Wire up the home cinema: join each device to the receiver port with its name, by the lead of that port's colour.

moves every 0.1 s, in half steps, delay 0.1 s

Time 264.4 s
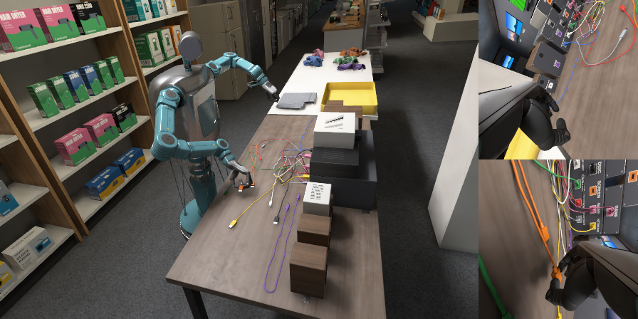C533 R480703504490578438599500485006t518530606i519560608m507544573e408633497 L540672685520596519431500572008t517469606i518436608m506456574e473613752

R529404534500458500500t503529481i506473480m500500497
R538412543500454500500m500500497
R544422551500450500500t502529480m500500497
R551434556500448500500
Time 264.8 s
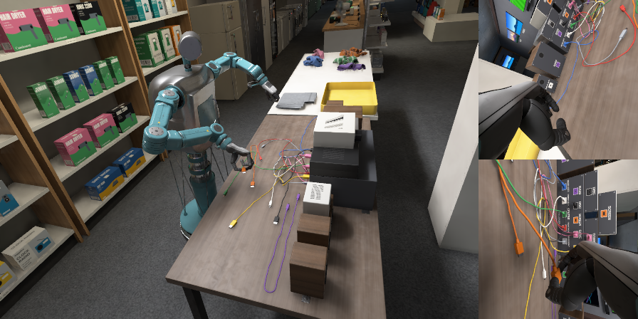C533 R487682511509578438599500515006t519531607i518560609m507544569e402624495 L540672685520596519431500572008t517469606i518436608m506456574e473613752

R555444560500448500500i506473478m500500497
R557454564500448500500
R560460567500448500500m500500497e542484501
R562462569502448500500e552482504
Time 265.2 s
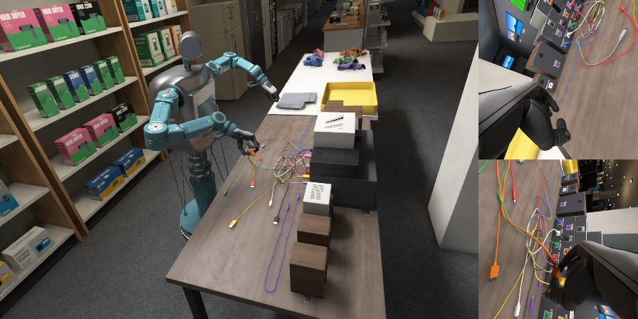C533 R499670524532578446586501551005t519532608i518560609m507544565e406621494 L540672685520596519431500572008t517469606i518436608m506456574e473613752

R564464571502450498500e557484505
R564474575500450498500m500501499
R566482577500452500500
R568498577500458500500
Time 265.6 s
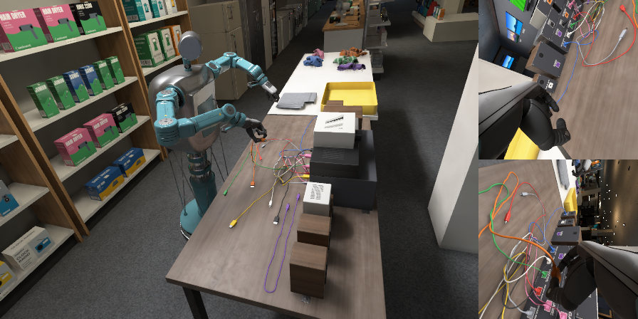C533 R513662540550578462561500579006t519532608i518561609m507544563e419618496 L540672685520596519431500572008t517469606i518436608m506456574e473613752

R564514573500464500500
R549524558500472500500
R533526539500482500500
R516518519
